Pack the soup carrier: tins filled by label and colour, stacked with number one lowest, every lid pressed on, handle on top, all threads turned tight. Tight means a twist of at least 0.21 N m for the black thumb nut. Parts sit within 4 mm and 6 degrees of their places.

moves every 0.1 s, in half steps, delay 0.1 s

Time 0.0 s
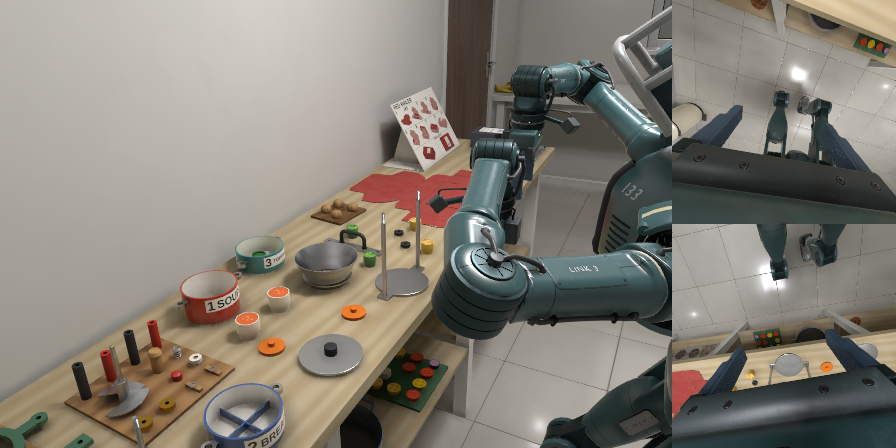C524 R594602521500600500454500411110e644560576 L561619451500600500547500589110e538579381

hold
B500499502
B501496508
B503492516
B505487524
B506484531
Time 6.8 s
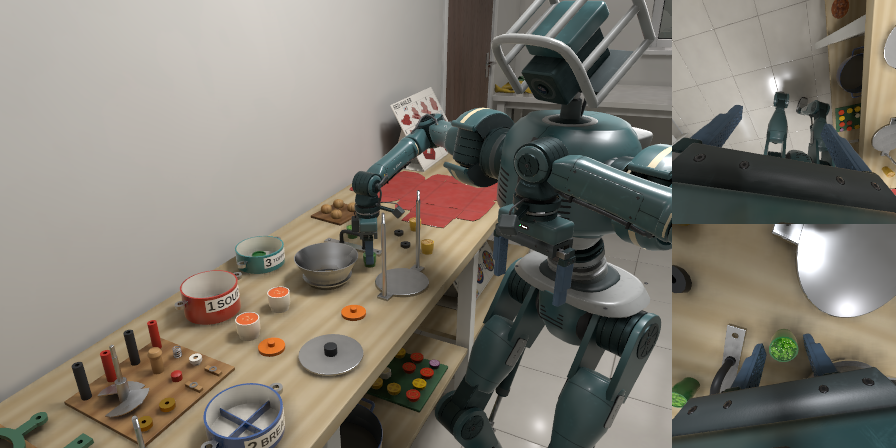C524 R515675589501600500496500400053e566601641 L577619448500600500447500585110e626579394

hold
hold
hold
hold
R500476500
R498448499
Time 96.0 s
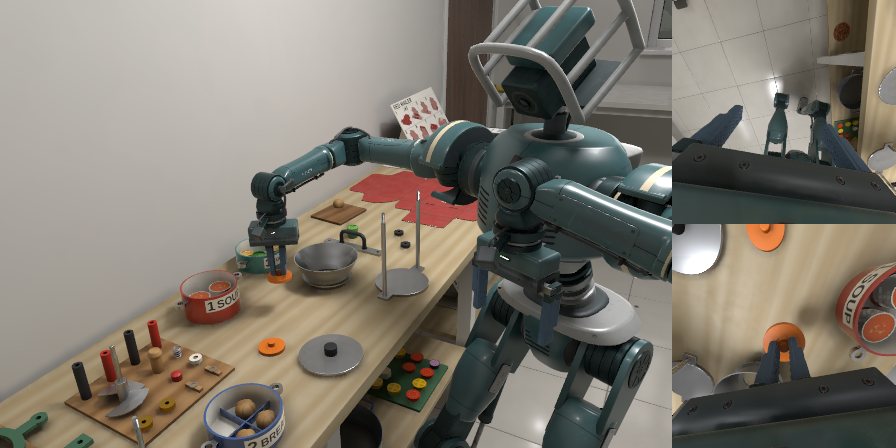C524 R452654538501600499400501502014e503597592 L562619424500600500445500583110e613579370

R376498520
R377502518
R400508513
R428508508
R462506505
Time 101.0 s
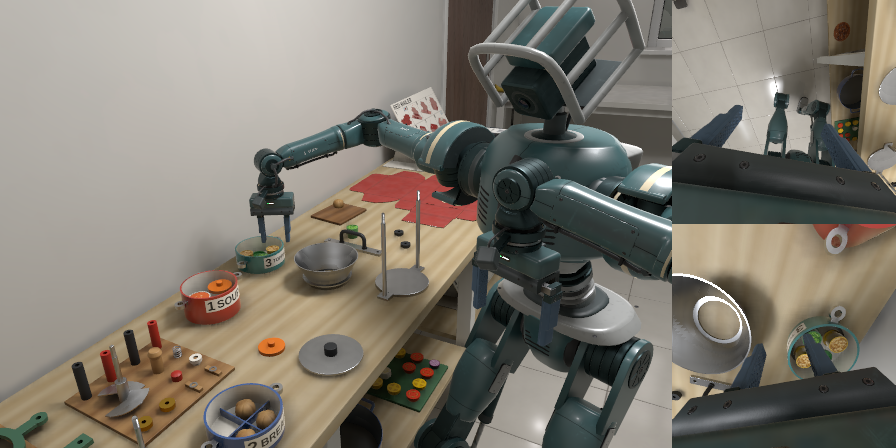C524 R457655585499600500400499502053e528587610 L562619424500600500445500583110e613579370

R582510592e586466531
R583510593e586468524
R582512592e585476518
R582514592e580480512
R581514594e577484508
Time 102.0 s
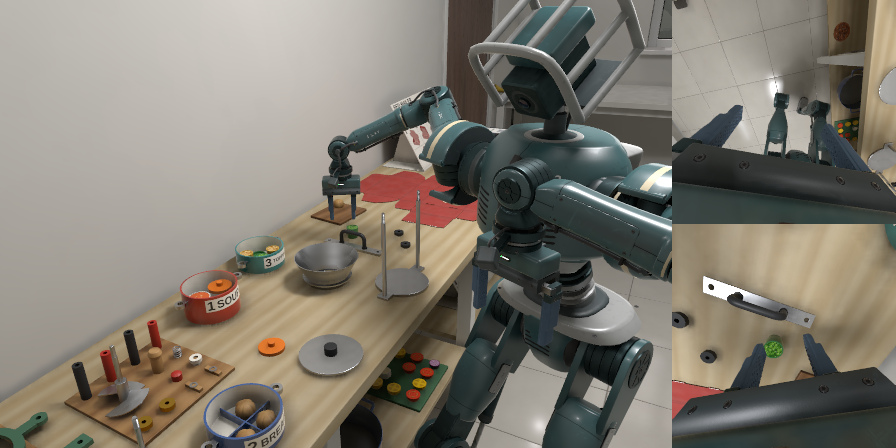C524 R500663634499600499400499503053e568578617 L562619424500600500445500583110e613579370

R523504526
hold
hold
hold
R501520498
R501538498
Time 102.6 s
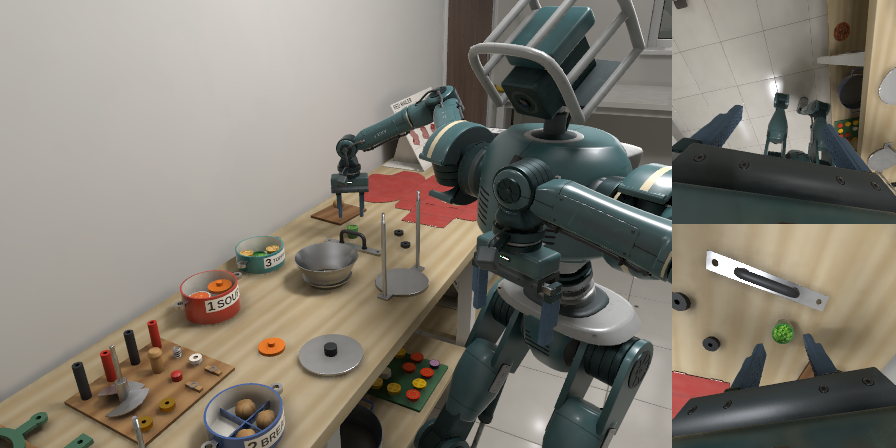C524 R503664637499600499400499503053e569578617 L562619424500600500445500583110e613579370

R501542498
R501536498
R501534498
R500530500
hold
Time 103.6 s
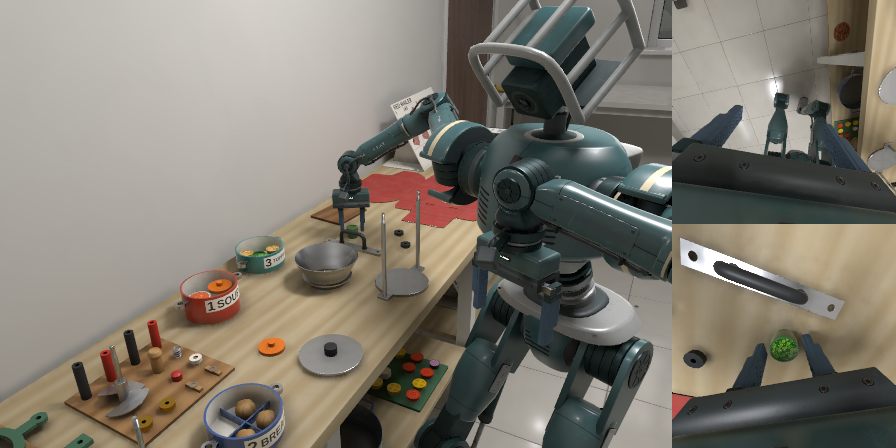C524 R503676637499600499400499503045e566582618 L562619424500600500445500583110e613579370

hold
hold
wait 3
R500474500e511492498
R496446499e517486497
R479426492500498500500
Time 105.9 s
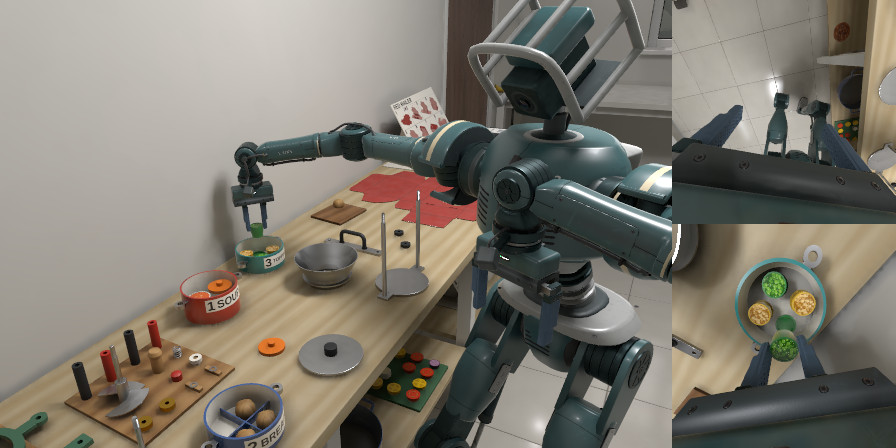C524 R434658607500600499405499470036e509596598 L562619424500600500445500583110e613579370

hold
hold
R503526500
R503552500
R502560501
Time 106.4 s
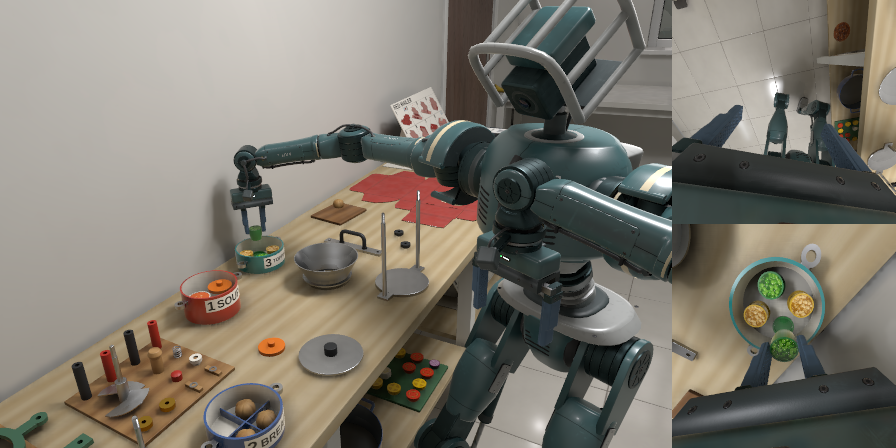C524 R434661607499600500405499470036e509596598 L562619424500600500445500583110e613579370

R499554502
R500540500
R500530500
R502516501
hold
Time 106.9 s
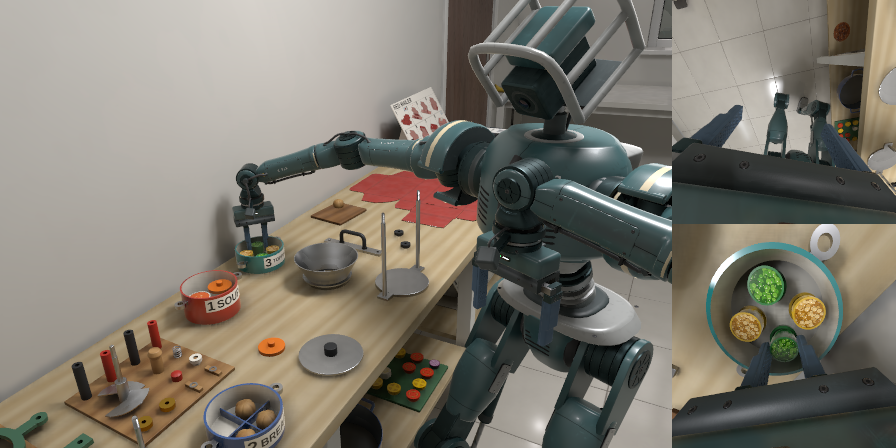C524 R434673607499600499405499470036e507600596 L562619424500600500445500583110e613579370

hold
hold
R499500502500500500508
hold
R498500499
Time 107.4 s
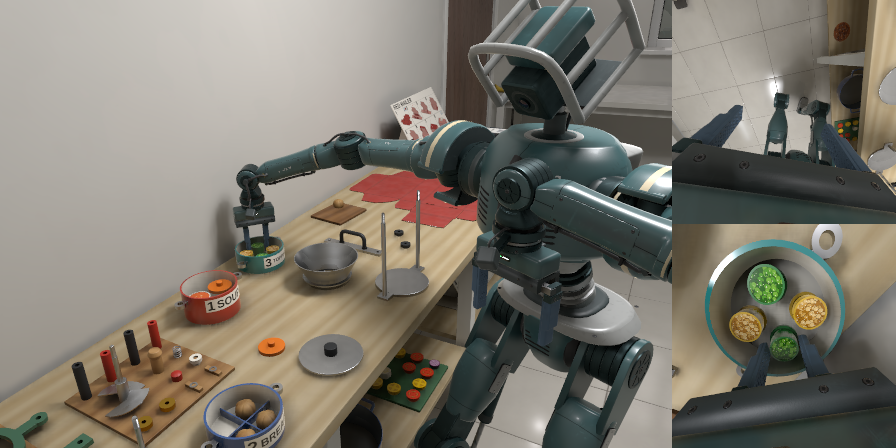C524 R434673607499600499405499470044e507600596 L562619424500600500445500583110e613579370

hold
R501496498
R501476498
R502454504500502500500
R513434516500506500500
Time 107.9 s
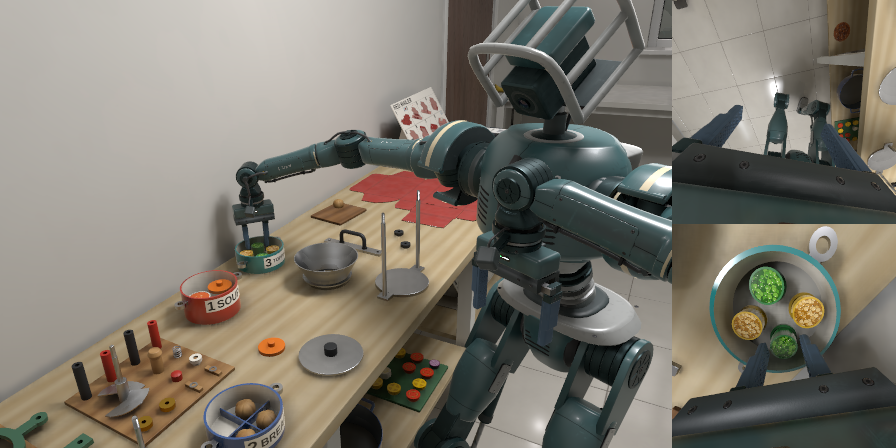C524 R434670607499600499405499470044e508599596 L562619424500600500445500583110e613579370

R526432536500512500506
R547462562500522500500
R558498580500528500500
R564514589500530500500
R562514585500530500500
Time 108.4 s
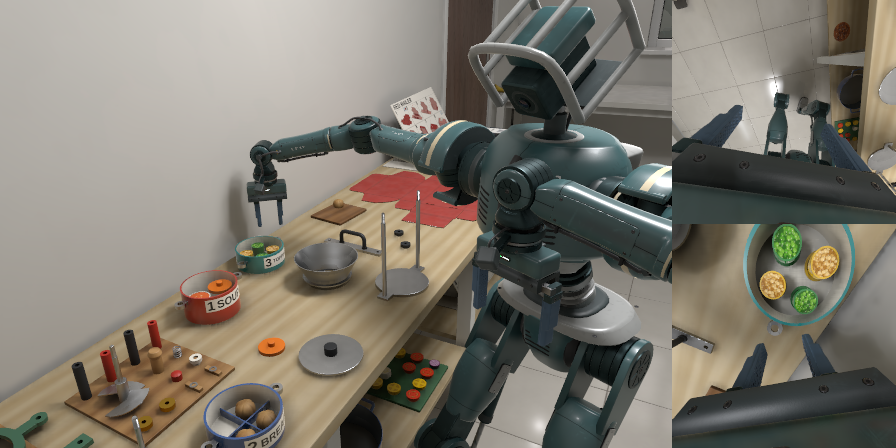C524 R445660622499600500401499487050e517592604 L562619424500600500445500583110e613579370

R549510569500524500500e528492520
R534506549500516500500
R517504524500508500500
hold
hold
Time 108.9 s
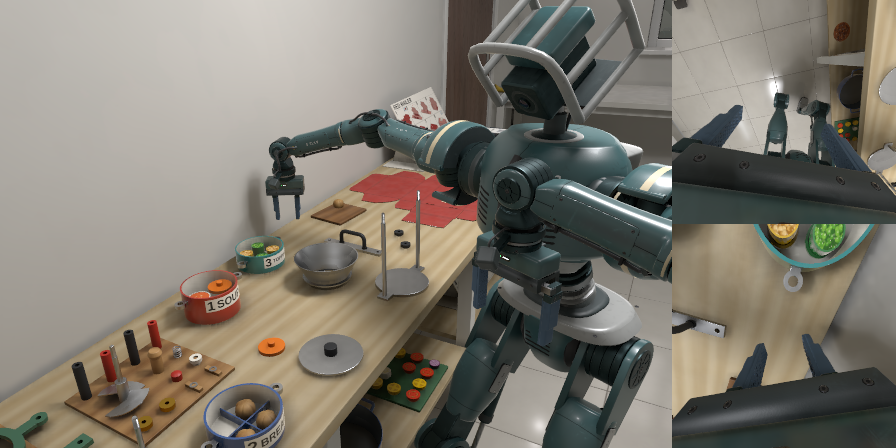C524 R455662635499600500400499503050e524589608 L562619424500600500445500583110e613579370

hold
B497499500
B490495500
B479490500
B467485500
B457482500
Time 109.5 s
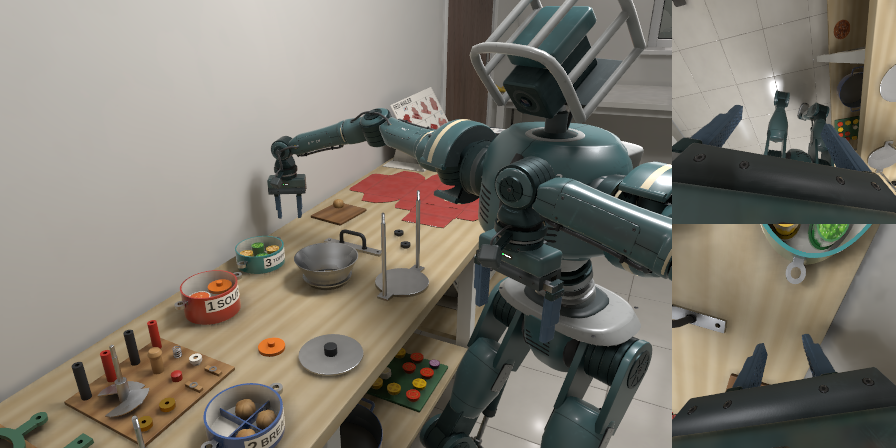C524 R457662639499600500400499503050e526589612 L565619427500600500445500583110e616579375

B450478499
B445475499
B442474500
B440473500
B441474500
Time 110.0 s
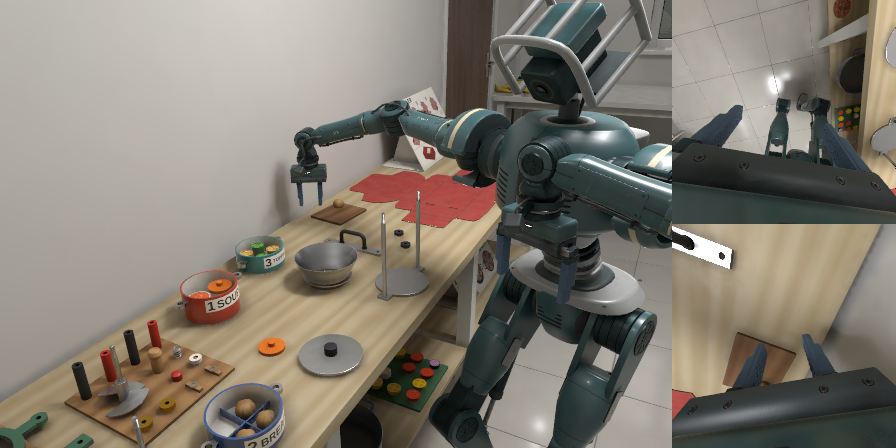C524 R475663667499600500400499503050e546589644 L582619456500600500445500583110e635579406

B446476499
B453479499
B460482500
B469486500
B480492500
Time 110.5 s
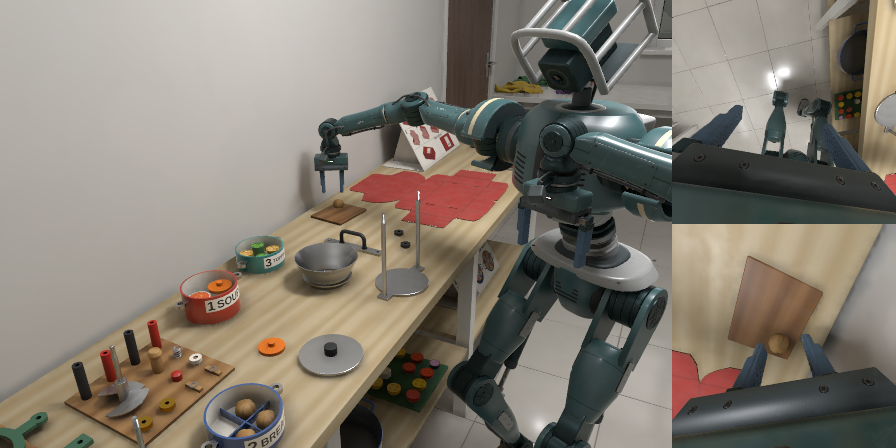C524 R491662692499600500400499503050e560589667 L598619481500600500445500583110e649579428

B492497500
hold
hold
hold
hold
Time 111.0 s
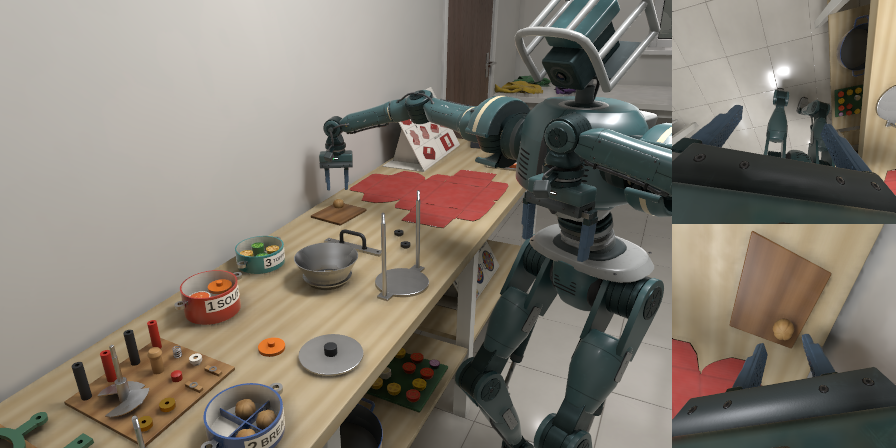C524 R492662695499600500400499503050e561589668 L599619483500600500445500583110e650579430

hold
hold
R500520500
R500538500
R500542500
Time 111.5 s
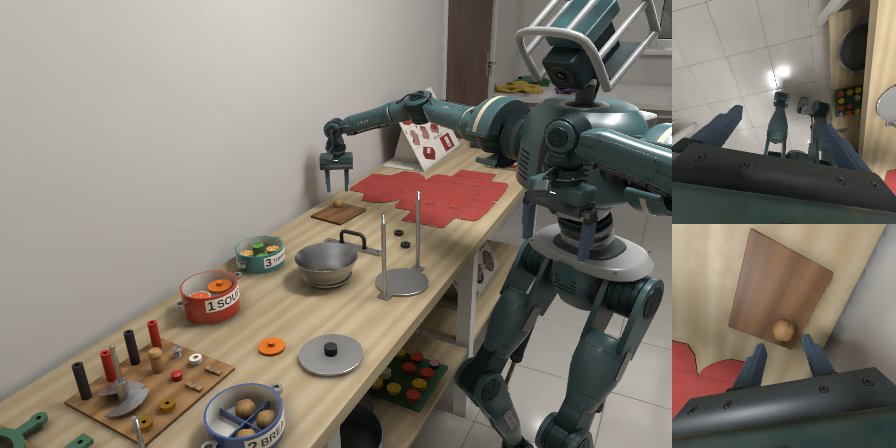C524 R492665695499600500400499503050e561590668 L600619483500600500445500583110e650579430

R500538500
R500532500
R500528500
R502516501
hold
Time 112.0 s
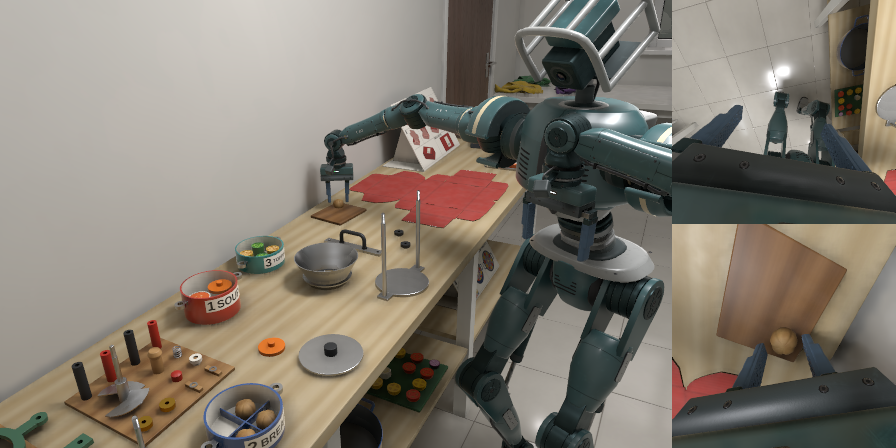C524 R492674695499600500400499503050e557592666 L599619483500600500445500583110e650579430

hold
R500500500500500500480
hold
hold
hold
hold
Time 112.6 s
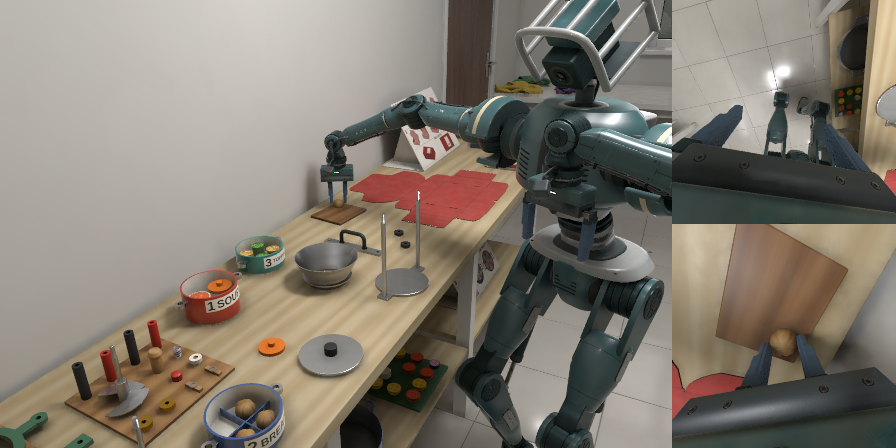C524 R492674695499600500400499503034e557592666 L599619483500600500445500583110e650579430

hold
hold
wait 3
R498500499
hold
hold
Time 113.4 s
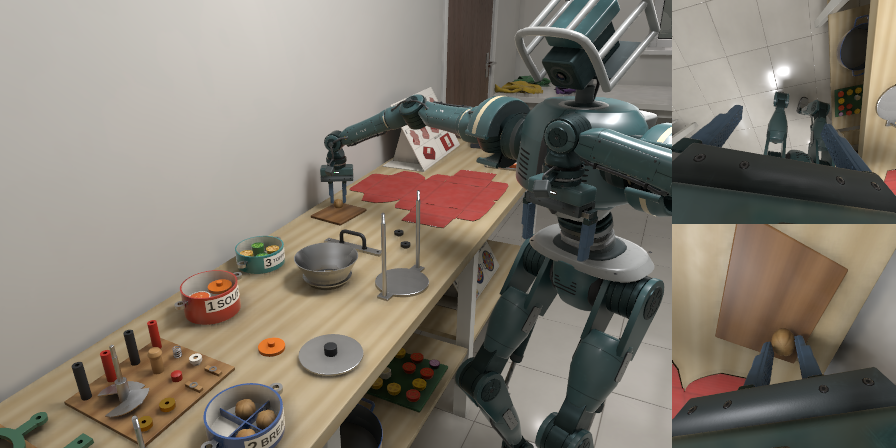C524 R492674695499600500400499503031e557592666 L599619483500600500445500583110e650579430

hold
R501472498
R501446488500502500500
R502440452500512500500
R502454411500524500500
R503470385500532500500
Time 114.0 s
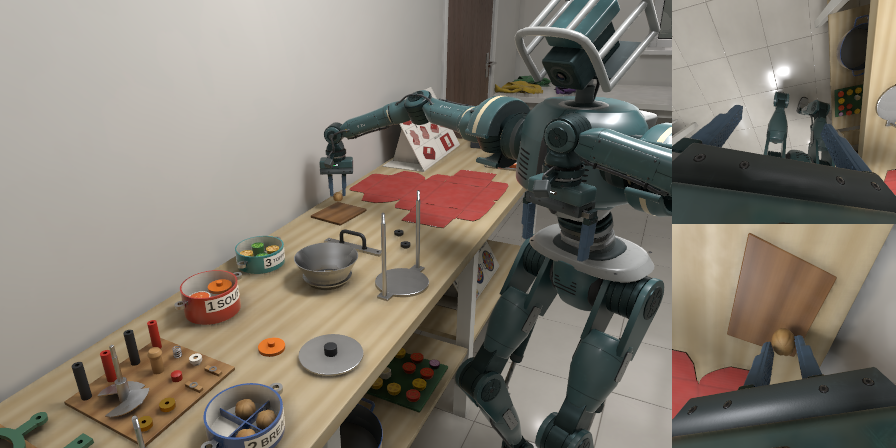C524 R493664688499600500400499509031e564587670 L600619483500600500445500583110e650579430

R505482379497534500500
R506488374497534500500e505498503
R504490373498534499500e498504499
R505490371498534499500e485512494
R505490371498534499500
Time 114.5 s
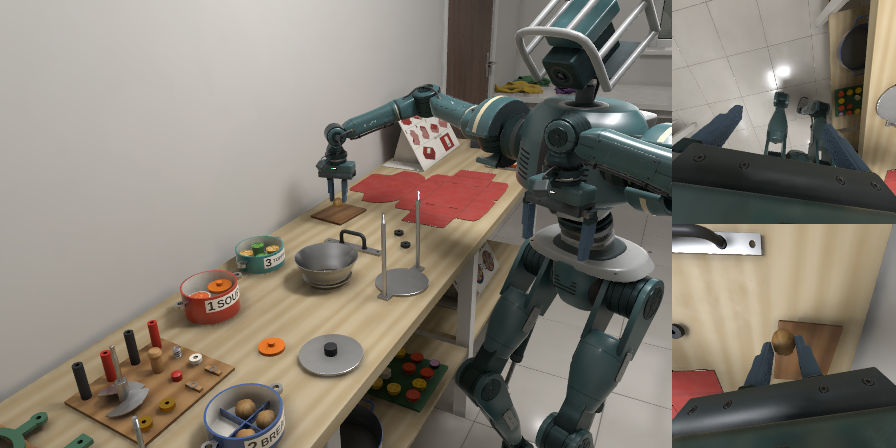C524 R494660659499600500407499536031e566586670 L600619483500600500445500583110e650579430

R504488373499534502500
R504488373499534502500
R506488374498534499500
R506488374498534499500
R504488373498534499500
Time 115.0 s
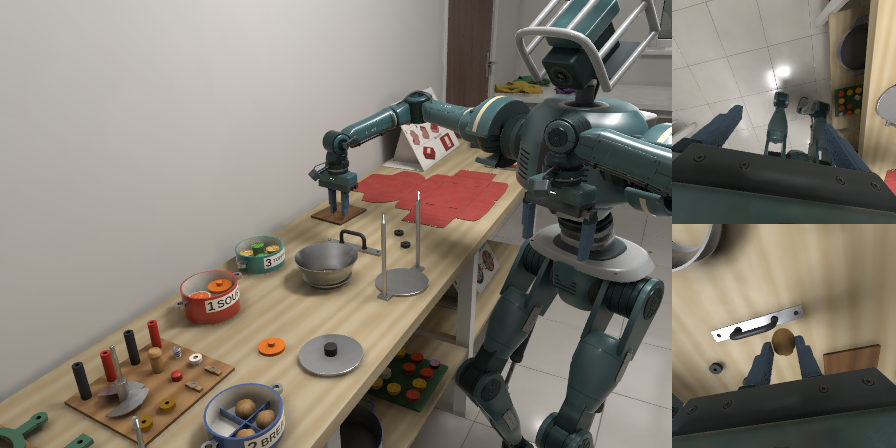C524 R495656624499600500422499563031e557590666 L600619483500600500445500583110e650579430

R503488375500534500500
R504488376500534500500
R504490376497534500500
R504488376497534500500e440526426
R505488379500534500500e443520421
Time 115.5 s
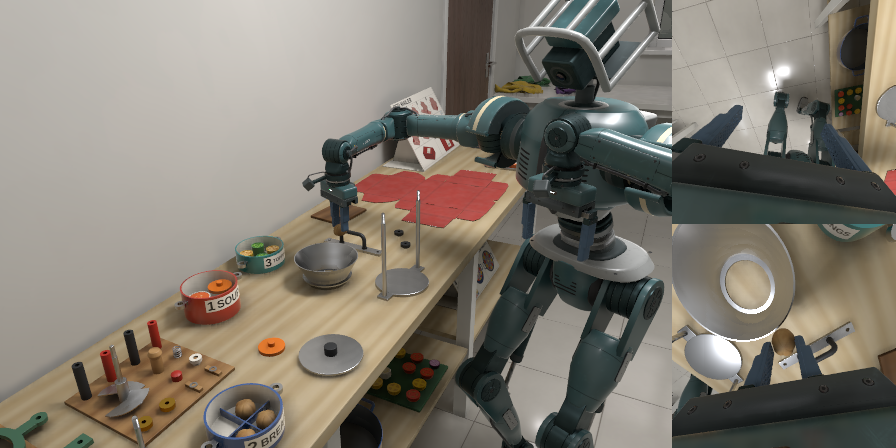C524 R496653587499600499448500585031e538600648 L599619483500600500445500583110e650579430

R505490403500528500500
R502494431500518500500
R501498464497510500500
R501500488
hold
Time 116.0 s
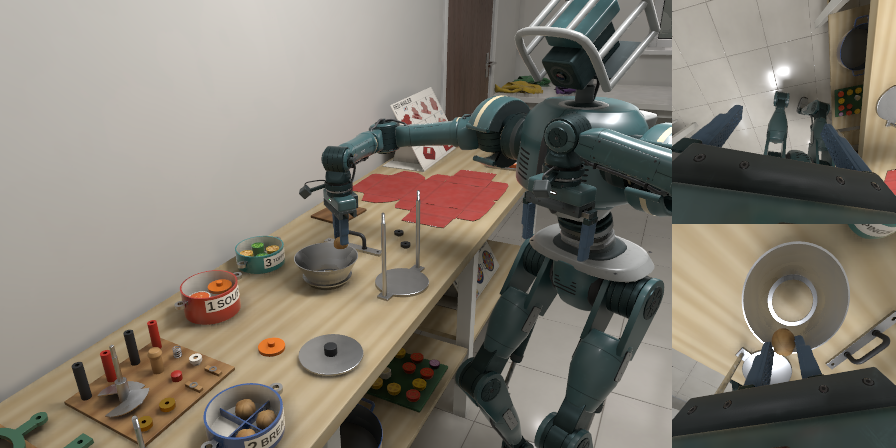C524 R497651568499600499464500593031e531603636 L599619483500600500445500583110e650579430

hold
B501500500
B505502500
B512506500
B521510500
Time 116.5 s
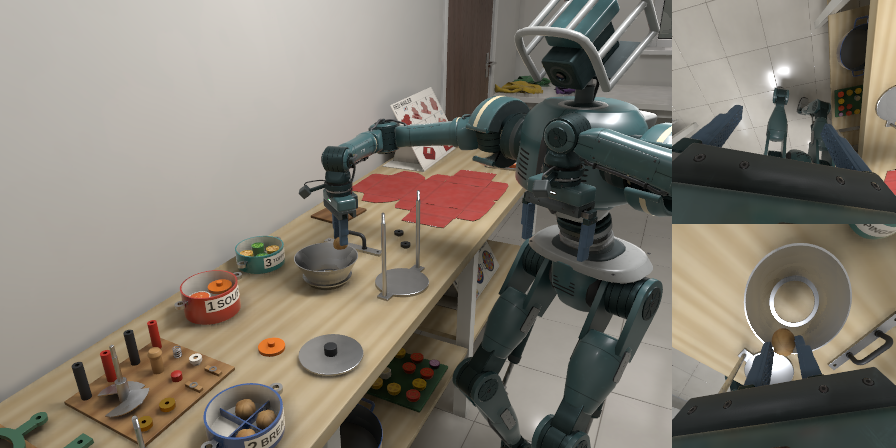C524 R496651567499600498464501593031e530603636 L599619483500600500445500583110e650579429

R500500497503500500500 B530514500
B537517500
B544520500
B550523500
B555525499
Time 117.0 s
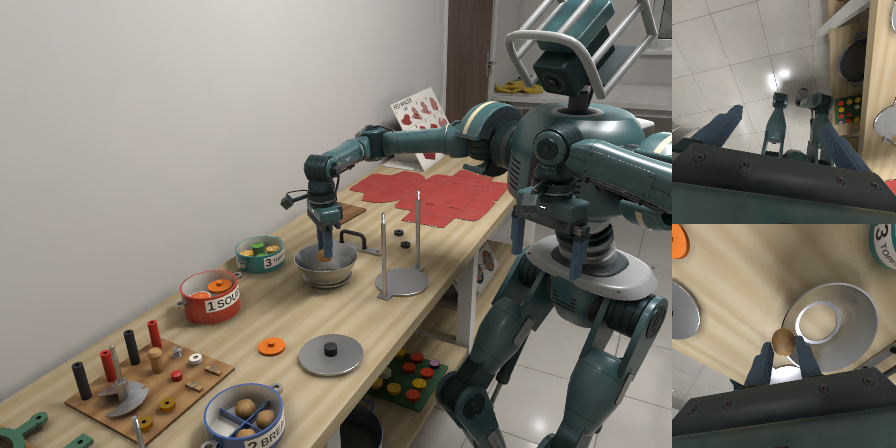C524 R486651549499600499464500593031e521603619 L588619465500600500445500583110e640579414

B559527499
B562528500
B563529500
B563529500
B562529500
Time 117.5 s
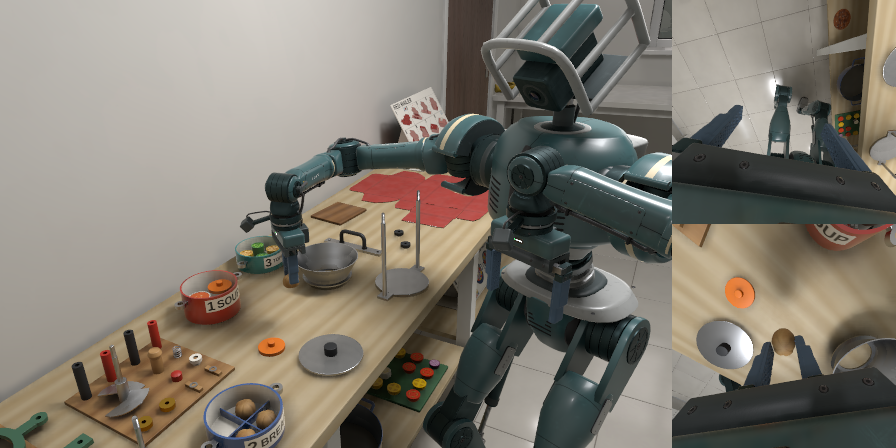C524 R467651519500600500464500593031e502603590 L569619434500600500445500583110e621579384

B559527500
B556526499
B552524499
B546521500
B539518500
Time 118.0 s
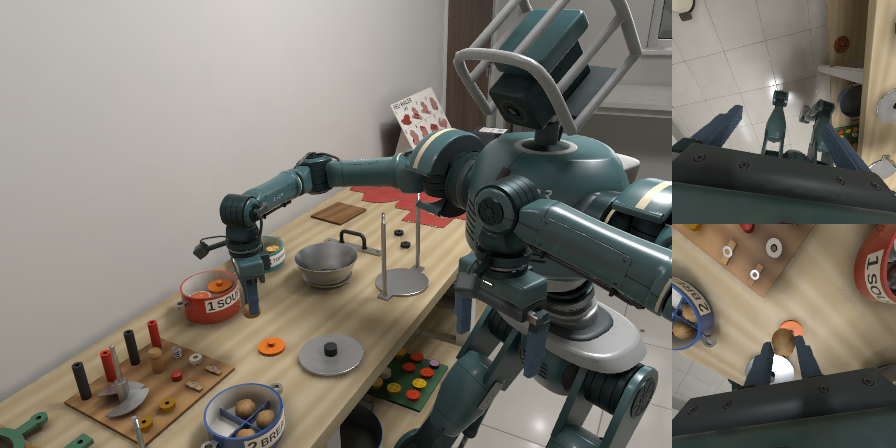C524 R449651490500600500465500594031e484603560 L551619405500600500445500584110e603579354

B531515500
B523511500
B515507500
B507503500
hold
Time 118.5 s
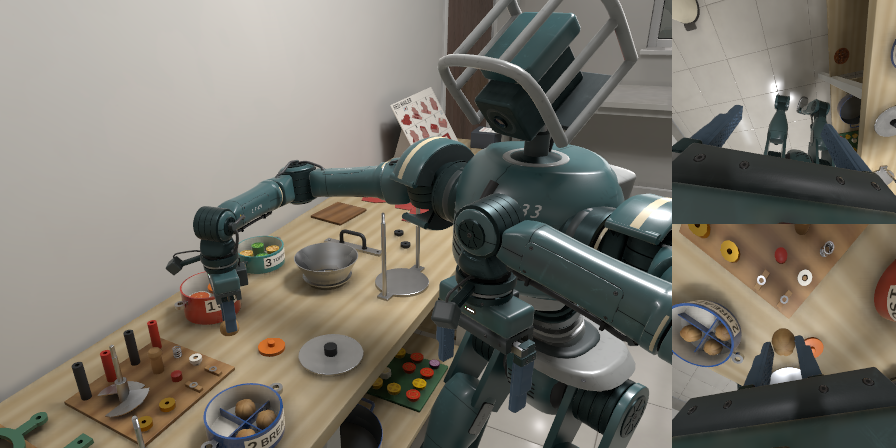C524 R441651477500600500465500594031e475603545 L543619392500600500445500584110e594579339

hold
hold
hold
R501504478500502500500
R502510455500506500500
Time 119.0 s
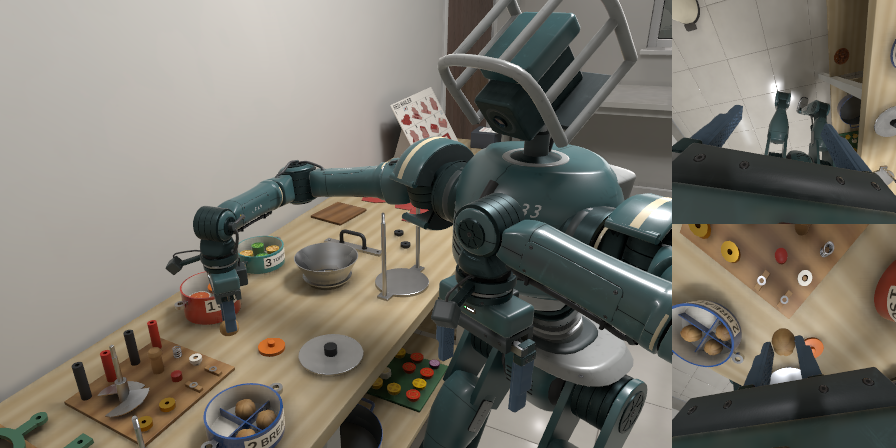C524 R441651477499600500465500594031e475603545 L544619393500600500445500584110e594579339

R504516429500510500500
R506520409500512500500
R506522399500512500500
R507522397500512500500
R506520399499514502500
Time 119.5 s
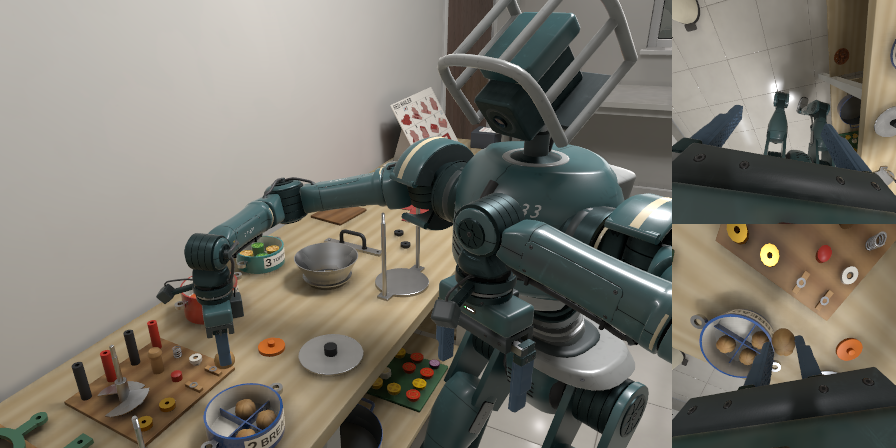C524 R443656455500600500474500597031e469607528 L544619393500600500445500584110e594579339

R505520406499514502500
R504516425499510502500
R503510448499506502500
R501504474
hold
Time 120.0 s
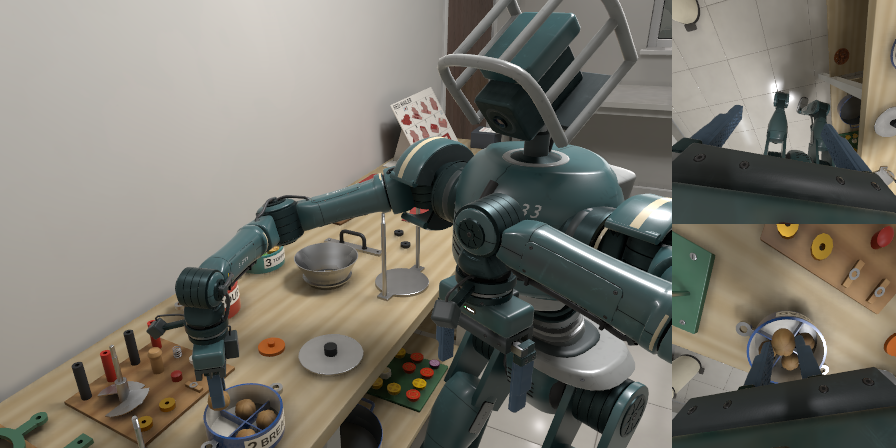C524 R444660435500600500483500599031e468610508 L544619393500600500445500584110e594579339

hold
R500500500
hold
hold
hold
R502500501
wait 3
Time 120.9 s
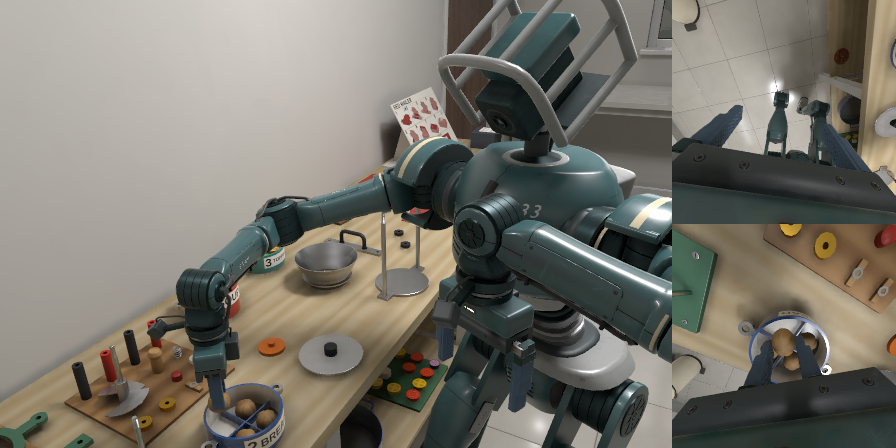C524 R444660435499600499483500599031e468610507 L544619393500600500445500584110e594579339

R502524501501500498500
R502546501
R502552501
R503544500
R502536501
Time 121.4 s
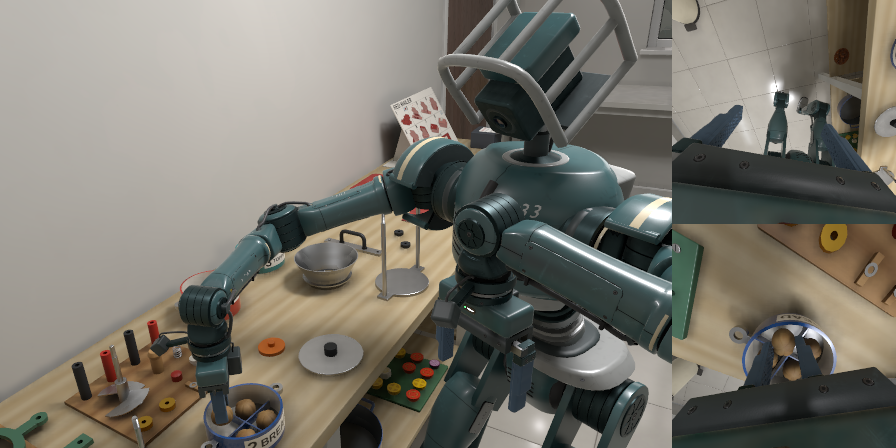C524 R444668435500600500483500599031e469613507 L544619393500600500445500584110e594579339

R500530500
R498516499
hold
hold
R502500501500500500509
hold
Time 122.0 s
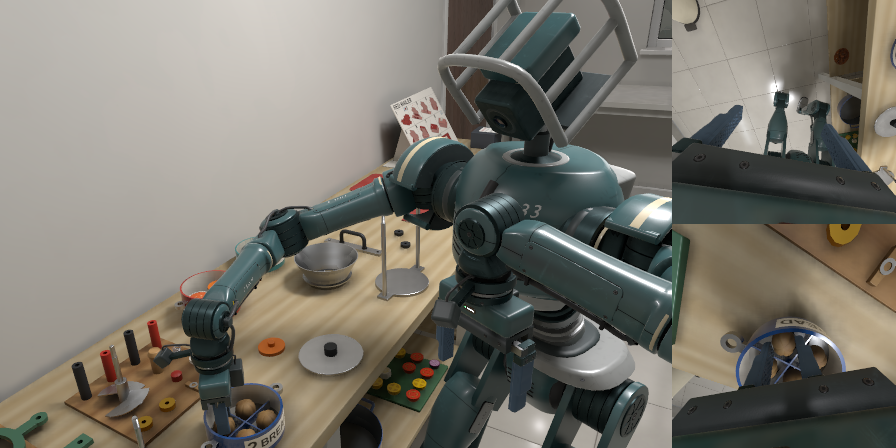C524 R444674435500600500483500599031e470616506 L544619393500600500445500584110e594579339

hold
hold
R500496500
R498472499
R499448504
R504432525
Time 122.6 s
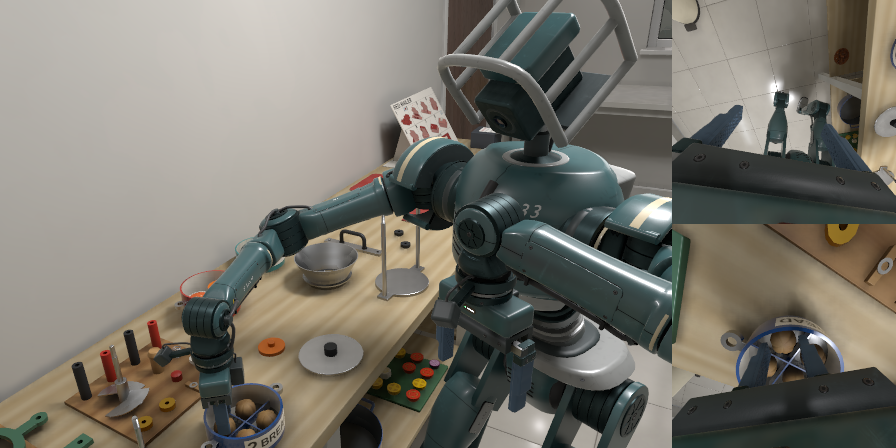C524 R444671435500600500483500599040e469615506 L544619393500600500445500584110e594579339

R510434551500498500492
R516462582
R521498605501498498500
R526518616500498497500
R526518616498496499500
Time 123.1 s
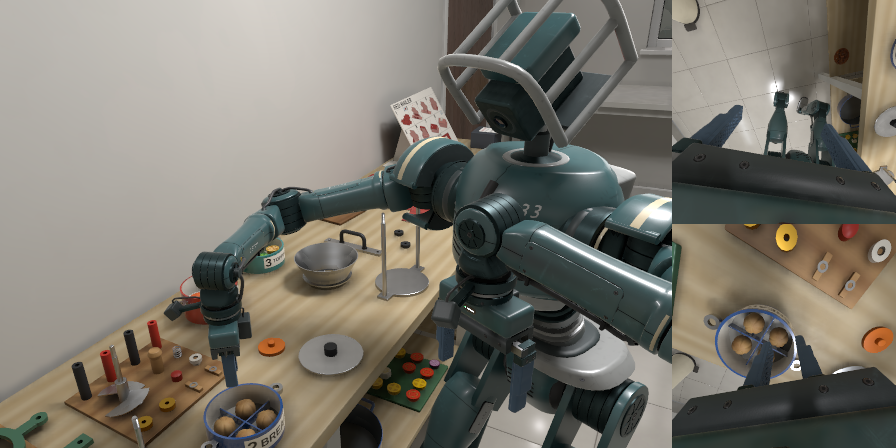C524 R448660452500600500482500598032e469610524 L544619393500600500445500584110e594579339

R525518618
R525518618501496498500
R523518617
R522516611500498500500
R519512587500498500500
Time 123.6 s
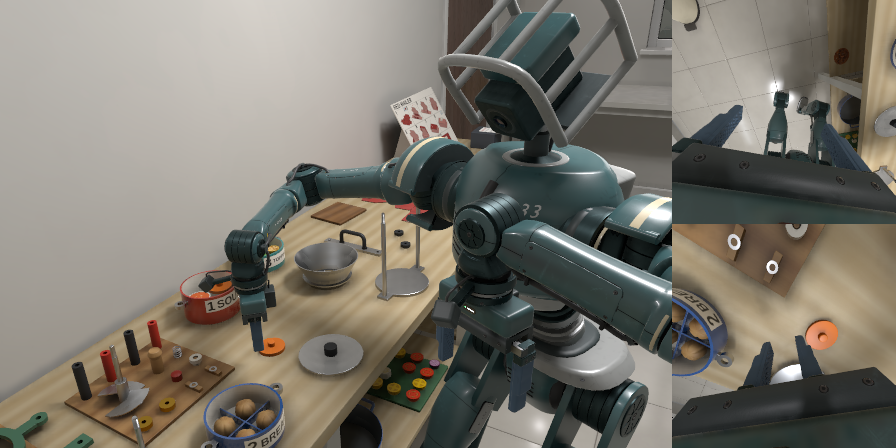C524 R455665486500600499479501598032e484603559 L544619393500600500445500584110e594579339

R515508562
R506506533
R502502511
hold
hold
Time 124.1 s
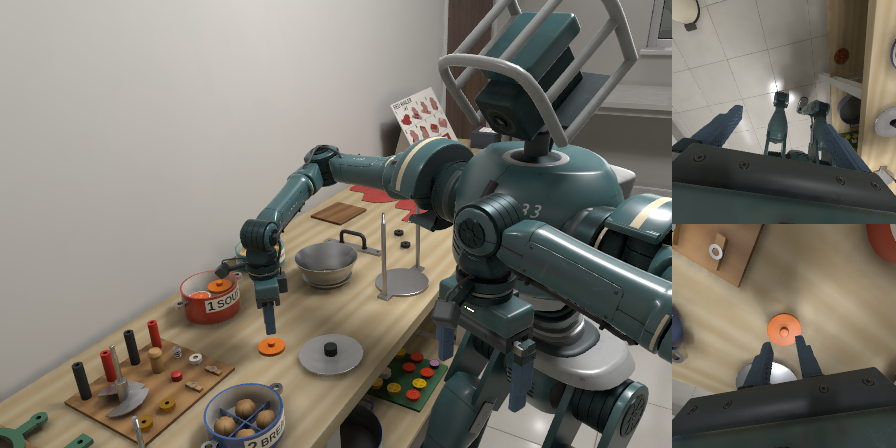C524 R457667497500600499478501598032e490599565 L544619393500600500445500584110e594579339

R497516500
R497534500
R497540500
R500536500
R500530500502498501500
